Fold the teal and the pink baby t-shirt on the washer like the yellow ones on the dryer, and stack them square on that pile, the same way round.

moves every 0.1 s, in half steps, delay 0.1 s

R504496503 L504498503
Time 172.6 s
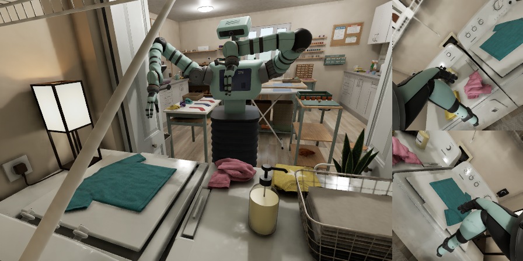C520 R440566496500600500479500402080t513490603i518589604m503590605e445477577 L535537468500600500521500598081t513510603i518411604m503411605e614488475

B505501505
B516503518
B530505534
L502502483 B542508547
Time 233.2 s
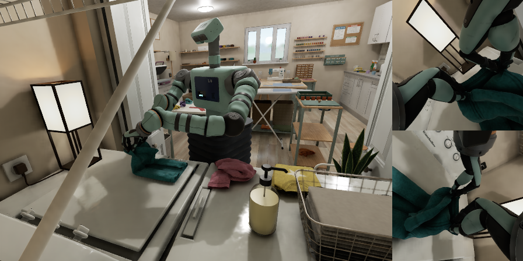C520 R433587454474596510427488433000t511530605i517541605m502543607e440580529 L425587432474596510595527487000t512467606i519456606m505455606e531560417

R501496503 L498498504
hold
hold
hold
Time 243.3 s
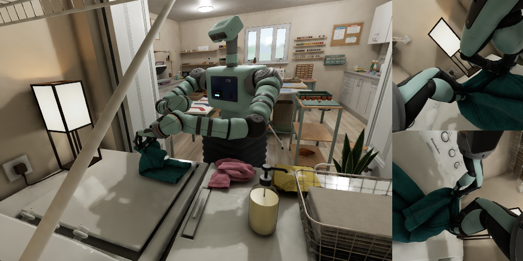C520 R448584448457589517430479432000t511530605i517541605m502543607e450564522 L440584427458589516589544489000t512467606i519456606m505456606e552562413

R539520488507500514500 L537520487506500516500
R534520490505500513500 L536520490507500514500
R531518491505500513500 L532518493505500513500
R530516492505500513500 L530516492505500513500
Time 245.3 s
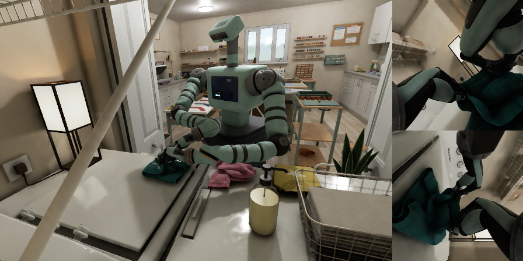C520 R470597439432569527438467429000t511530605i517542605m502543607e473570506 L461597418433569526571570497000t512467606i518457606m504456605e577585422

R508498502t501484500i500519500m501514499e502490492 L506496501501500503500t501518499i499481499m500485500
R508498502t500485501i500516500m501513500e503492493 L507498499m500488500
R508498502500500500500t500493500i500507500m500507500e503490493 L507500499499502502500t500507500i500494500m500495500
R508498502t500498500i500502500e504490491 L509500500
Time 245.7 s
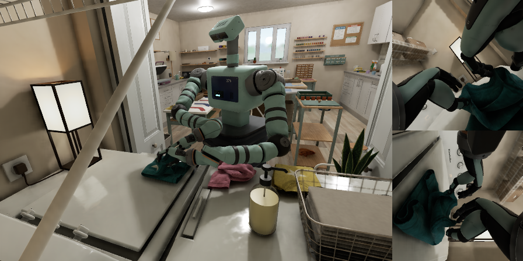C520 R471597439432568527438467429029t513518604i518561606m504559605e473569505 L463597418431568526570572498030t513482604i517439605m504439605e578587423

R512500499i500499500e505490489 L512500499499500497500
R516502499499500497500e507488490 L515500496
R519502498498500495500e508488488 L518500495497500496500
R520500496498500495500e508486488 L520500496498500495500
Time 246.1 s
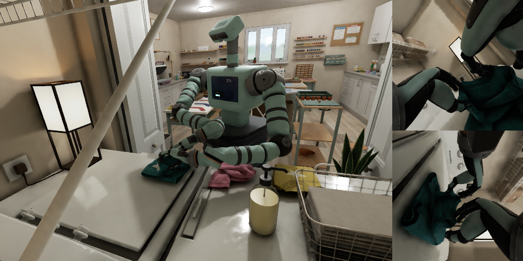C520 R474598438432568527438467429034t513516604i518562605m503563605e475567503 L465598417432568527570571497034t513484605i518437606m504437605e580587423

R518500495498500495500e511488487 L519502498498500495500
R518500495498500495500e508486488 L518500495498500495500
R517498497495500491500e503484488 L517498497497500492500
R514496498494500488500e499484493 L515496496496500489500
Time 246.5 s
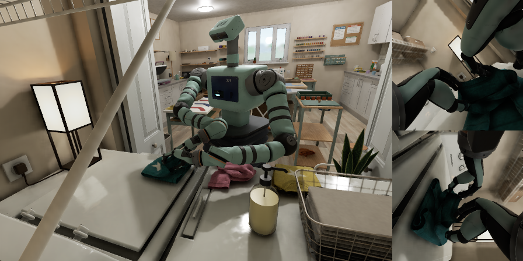C520 R478599436435571527437468429034t513516604i518562605m503563605e477564501 L469598415435571525573568496034t513484605i518437606m504437605e584585421

R514492498493500486500e493478492 L514492498493500486500
R514490498493500483500e487472489 L513490500493500483500
R513488500493500481500e485470490 L512486497493500483500
R512484499493500481500e484466492 L512484497493500483500
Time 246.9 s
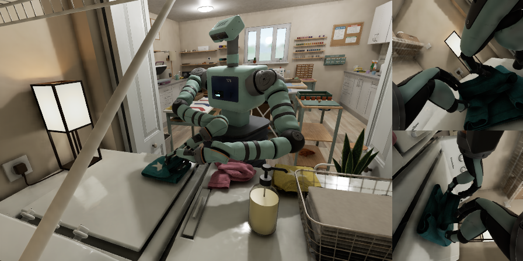C520 R481598435442578523434472430034t513516604i518562605m503563605e475560499 L473598414442579522580560493034t513484605i518437606m504437605e587578415

R512482499493500483500e484462492 L512484499493500481500
R512480499493500483500e486464493 L512480499493500481500
R512478499493500483500e488476497 L512478499493500483500
R511478501494500484500e488488501 L509478500493500483500
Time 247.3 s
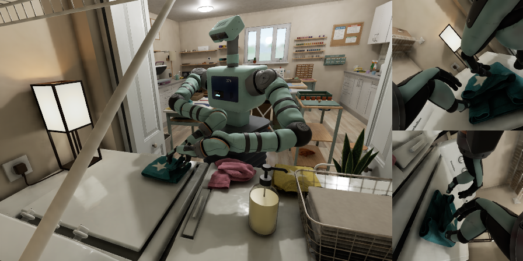C520 R484595434453586519431477432034t513516604i518562605m503563605e472553498 L476596412454587518587548491034t513484605i518437606m504437605e588568409

R505486503496500489500 L506486501
hold
hold
R501496503
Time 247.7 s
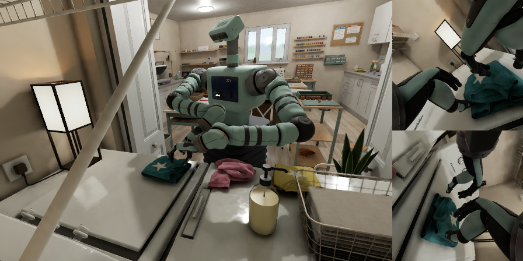C520 R486593433460590516429481432034t513516604i518562605m503563605e470551498 L477593412460591515590541489034t513484605i518437606m504437605e588563406

hold
hold
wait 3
R498498504 L497496505498502499500 B500500501
R497498505500502500500 L497496507 B500500502
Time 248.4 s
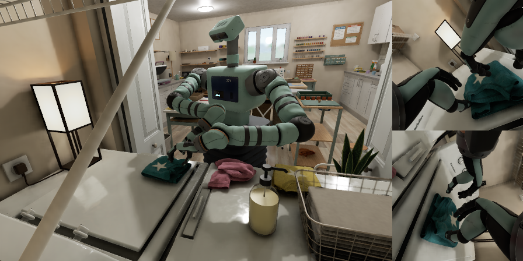C520 R486593433460590516429481432034t513516604i518562605m503563605e470551498 L477593412460590515590542489034t513484605i518437606m504437605e588563406

R497496507 L497496507500502500500 B500500504
R497496507500502500500 L494498508 B500500505
R494496508 L491498509500502500500 B500499506
R493496510500504500500 L490496511500504500500 B500499507
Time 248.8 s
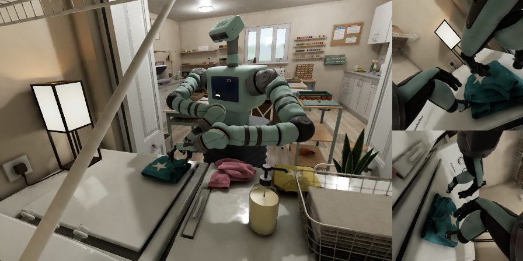C520 R486593433460590516429481432034t513516604i518562605m503563605e470551497 L478593412460591515590541489034t513484605i518437606m504437605e588564406

R490496511 L488496512500504500500 B500499508
R490496511498504499500 L487496512500504500500 B500499509
R489498512498504499500 L487496512500504500500 B501498511
R489498512500504500500 L484496514500504500500 B501498512
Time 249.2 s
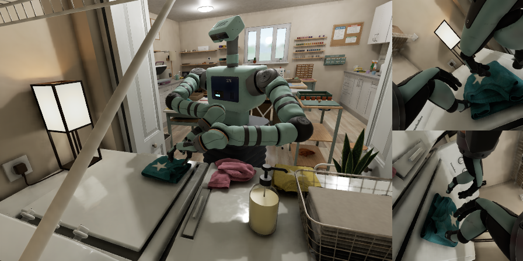C520 R486593433461591516429481433034t513516604i518562605m503563605e468551497 L477593412461591515590541488034t513484605i518437606m504437605e588564408

R486498513500506500500 L481498515500504500500 B500499513
R483496514500506500500 L481498515498506499500 B500499514
R487496516500506500500 L482496515498506499500 B501498515
R484496516500506500500 L478496518500506500500 B501498516
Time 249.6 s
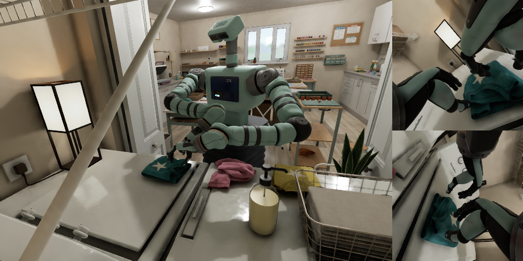C520 R486593433461591516429481432034t513516604i518562605m503563605e467552495 L477593412461591515591541489034t513484605i518437606m504437605e587565410

R481496517500508500500 L474496520500508500500 B500498516
R480496518500508500500 L477496519500508500500 B500498517
R481496519500508500500 L476496520500506500500 B501498518
R481496519500508500500 L474496522499506502500 B501498519
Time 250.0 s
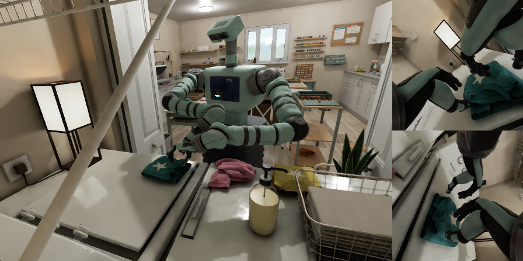C520 R485593433461591516428481433034t513516604i518562605m503563605e464551493 L477593412461591516591541488034t513484605i518437606m504437605e587565412

R479498517500508500500 L472496520499508502500 B500497520
R478496519502508501500 L472496520500508500500 B500497521
R478496521500508500500 L471496524500508500500 B501497522
R477496521500510500500e484494508 L469496525500510500500 B501498522
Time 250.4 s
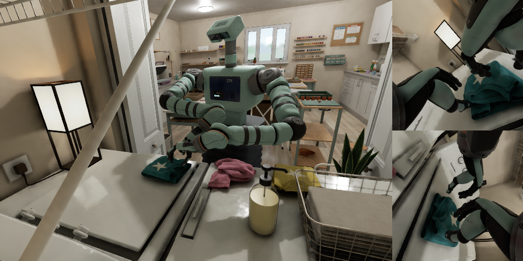C520 R485593433461590516429481433034t513516604i518562605m503563605e462548489 L477593412461591515590541489034t513484605i518437606m504437605e586566416

R474496521500510500500 L470498523500510500500 B501498522
R476498521500510500500 L469496524500510500500 B501497523
R477498522500510500500 L468498523500508500500 B500497524
R476496522500510500500 L467496524498508499500 B500497524
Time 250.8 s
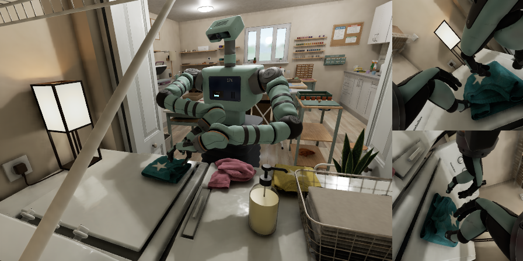C520 R485593433461591516428481433034t513516604i518562605m503563605e459545485 L477593412461591516590541488034t513484605i518437606m504437605e585566420

R475494523500510500500 L468494528497510500500 B501497524
R474496522500510500500 L467496527499510501500 B501497524
R472498521500510500500 L467498524500510500500 B501497524
R473496521501510501500 L468498524500510500500 B501497524
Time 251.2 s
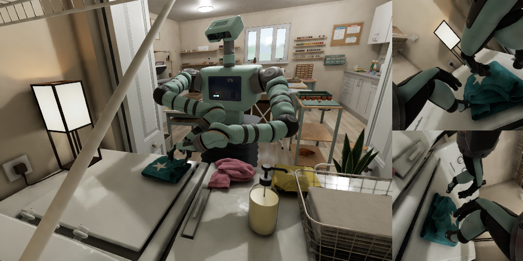C520 R486593434461591516428481433034t513516604i518562605m503563605e457539479 L477593412461591515590541488034t513484605i518437606m504437605e584566424

R474496522501510501500 L466498525500510500500 B501497525
R474496522500510500500e484468504 L467496526500510500500 B501497525
R476496522501510499500e490460501 L468496527500508500500 B500497525
R476496521502510499500e493460501 L469496525500510500500 B500497524
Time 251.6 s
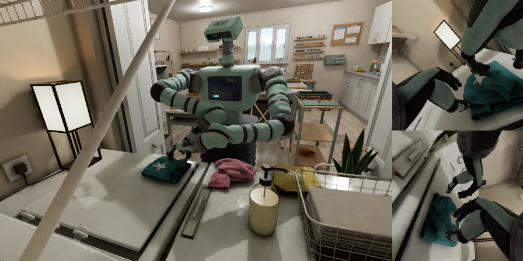C520 R485593433460590516429480433034t513516604i518562605m503563605e456533474 L477593412461591516590541488034t513484605i518437606m504437605e582566428

R474496522500510500500e494462502 L468496524500510500500 B501497524
R474496521500510500500e497462503 L468496524500508500500 B501497524
R475498520500510500500e501464502 L467496523498510501500 B501497524
R477498520500510500500e501470502 L468498524498510501500 B501497523
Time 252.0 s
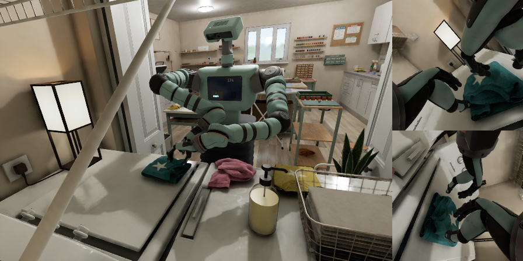C520 R485593434461591516429481433034t513516604i518562605m503563605e458524468 L477593412461591516590541488034t513484605i518437606m504437605e580565433

R477496519500510500500e498466504 L469496522500508500500 B501497523
R477496519500510500500e502468503 L470496523500508500500 B500498523
R477496520500510500500e501468504 L472496523500508500500 B500498522
R480496520501508502500e503472505 L474496522500508500500 B501497521
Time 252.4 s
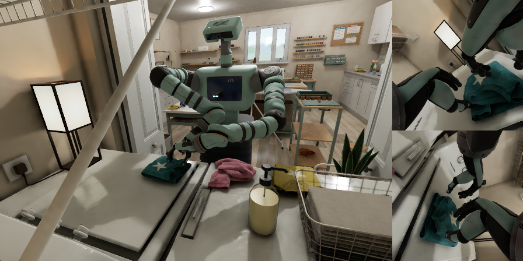C520 R485593433461591516428481433034t513516604i518562605m503563605e462516463 L476593412461591515590541488034t513484605i518437606m504437605e577564437

R479496520501508502500e500474504 L473496521500508500500 B501497521
R477496516500508500500e505476504 L472496519500508500500 B501498520
R479498516502508499500e503474505 L474498519498508501500 B500498519
R482498517502508499500e505480504 L477496520498508501500 B500498518
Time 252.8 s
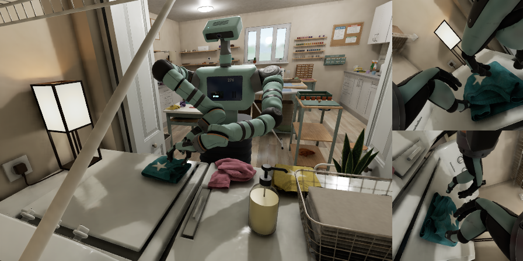C520 R485593434460590516429480433034t513516604i518562605m503563605e466509459 L476593412461591516590541488034t513484605i518437606m504437605e575563440

R483496516500508500500e505482504 L479496520500508500500 B501498518
R485494515500508500500e505482504 L480496517500506500500 B501498517
R484496513500506500500e504484504 L479498515499506498500 B500498516
R484496512500506500500e506486504 L481496516499506498500 B500498515
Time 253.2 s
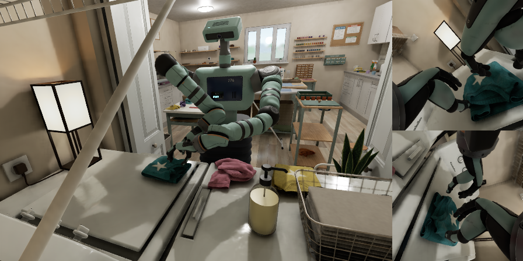C520 R485593434461591517428481433034t513516604i518562605m503563605e469504456 L477593412460591515590541488034t513484605i518437606m504437605e573562443

R486498513500506500500e508488503 L484496517500504500500 B501498514
R488496512500504500500e503492503 L483496515500504500500 B501498512
R490498511500504500500e503492503 L485498511500504500500 B500499511
R489498509500506500500e505494502 L488496512500504500500 B500499511
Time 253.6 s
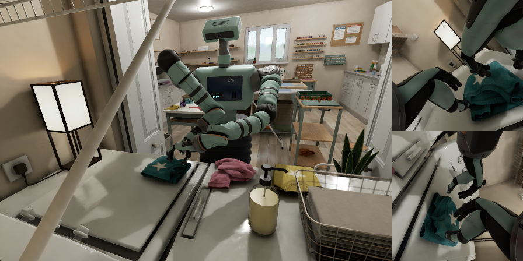C520 R485593434461591516428481433034t513516604i518562605m503563605e473501454 L476593412461591515591541488034t513484605i518437606m504437605e570560446

R491496510e505494502 L490496513498504501500 B500499510
R493496509501502502500e505494502 L491496510498504501500 B500499508
R494496507500504500500e505494502 L491496510 B500499507
R494496507 L495496509500502500500 B500499506
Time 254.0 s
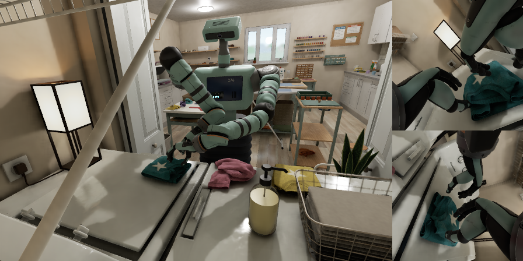C520 R485593434461590516429481433034t513516604i518562605m503563605e476499453 L477593412461591515590541488034t513484605i518437606m504437605e569559448

R496496506 L496496506 B500499505
R498498505 L496496506500502500500 B500499504
hold
R499498503500502500500
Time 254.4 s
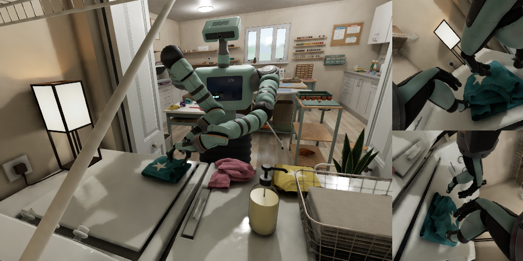C520 R485593434461591516429481433034t513516604i518562605m503563605e477498452 L476593412461591515590541488034t513484605i518437606m504437605e568558449

hold
hold
R495496504499496498500t500499500i500501500 L509494501499498498500
R488494507500492496500 L515494499500494496500t500501500m500499500
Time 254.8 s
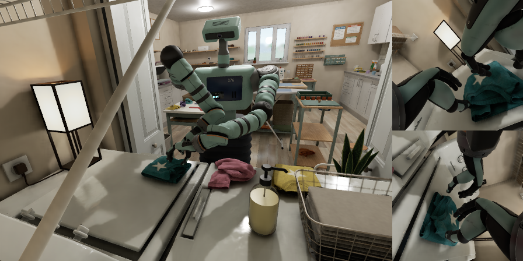C520 R485593434461591517428481433034t513516604i518562605m503563605e476498452 L476593412461591515590541488034t513484605i518437606m504437605e568558449

R485492510500490494500 L516494498500492496500
R485492510500488494500 L516492498500492496500
R484492508502486493500 L518492497500492496500
R482494509502486493500 L520492497500492494500
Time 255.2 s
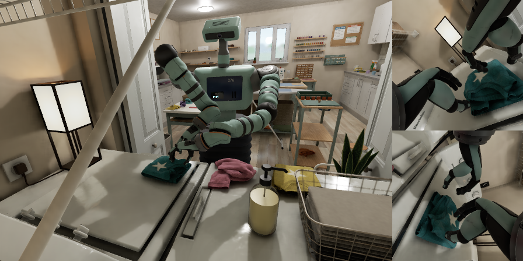C520 R482592435464592514433484428035t512515604i518563606m503563605e470496454 L479592411463592513592538493035t512484605i518437606m504436605e573559447

R480494510502486493500 L522492496502492493500
R480492510501486491500 L522492496502490493500
R481492512501484491500 L524492495502490493500
R480492510501484491500 L525492497502490493500
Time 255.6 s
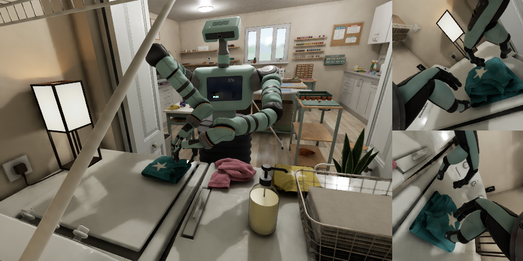C520 R477592437469594511440489421035t512515604i518563606m503563605e459495456 L484591410467594511594533499035t512485605i518437606m504436605e579559445

R478492510500482489500 L523492498501488491500
R478492510500482489500 L523492498501488491500
R478492510500482489500e420520537 L523492498501488491500
R478492509500480489500e408530546 L523492498501486491500
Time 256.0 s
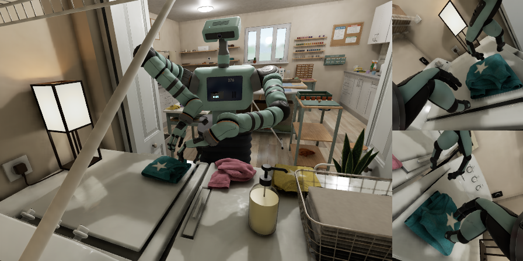C520 R473590438475596508451494413035t512515604i518563606m503563605e446495462 L489590409472596510596527508035t512485605i518437606m504436605e585557443

R479492506500478489500e419524550 L520492497501486491500
R481494505500478489500 L518492497501486491500
R483496506501478487500 L519496499501486491500
R485494506501478487500 L517496500500486489500
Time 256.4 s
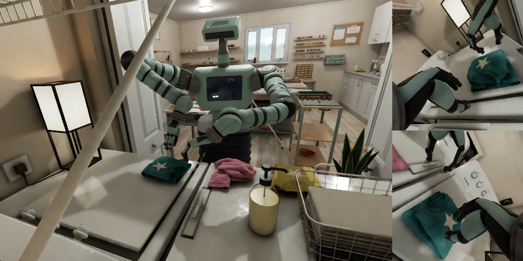C520 R468589439482598505465498406035t512515604i518563606m503563605e428499473 L493590407478597508596520519035t512485605i518437606m504436605e589554442

R487494505500476489500 L513494499500484489500
R491496504501474491500 L510494503501482491500
R491498499502472493500 L509496507500480494500
R490498495500470496500 L509498512500476496500e514482492
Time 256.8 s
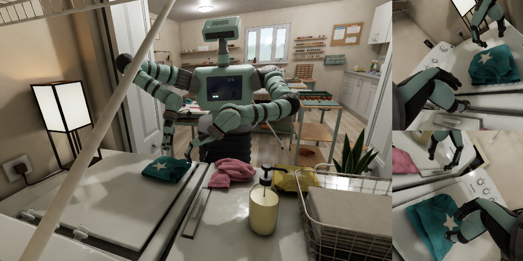C520 R465589440490599503483501401035t512515604i518563606m503563605e418502485 L496589407484599506594513531035t512485605i518437606m504436605e592550440

R490496491500468496500 L511498517500476496500
R491496488500468496500 L513496523500476494500
R490498485501468497500 L513496527500476494500
R489500483501468497500 L511498530502476493500
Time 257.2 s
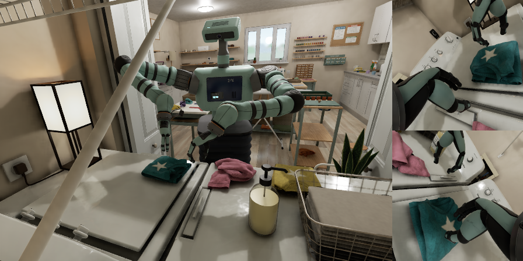C520 R463589438493600502507502400035t512515604i518563606m503563605e413503494 L498589410488599503588510547035t512485605i518437606m504436605e595546439

R488498479500466496500e491506516 L512498532502474493500
R490498478500466496500e495506508 L513498534500474494500
R490498478499468496500e497504503 L510498532500476494500
R491498478499468496500e500504496 L510500532500476494500
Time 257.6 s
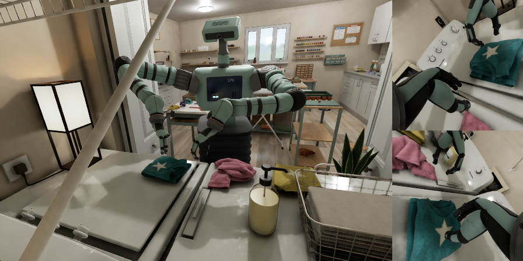C520 R460590433495600501532503405035t512515604i518563606m503563605e411504498 L500589416492600501577505563035t512485605i518437606m504436605e596544439

R491498478501466497500e504500488 L510498531500474496500
R494500479501466497500e506498483 L509498529500474496500
R495500481499468498500e504506483 L507500525502476493500
R495498482499468498500 L505500519502476493500
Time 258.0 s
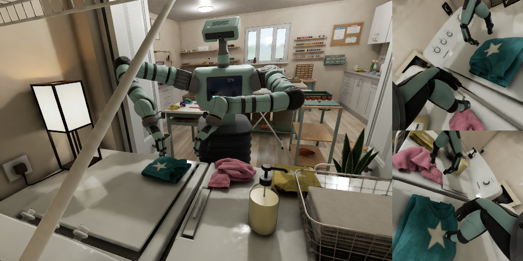C520 R458590428498600501554502416035t512515604i518563606m503563605e412504496 L502590423496600500564503577035t512485605i518437606m504436605e594543439

R498500488499470498500 L504500516500476496500
R503500490499474498500 L501502515499478498500
R507502491499476498500 L497502514499478498500
R509504490499476498500 L491504516500478500500
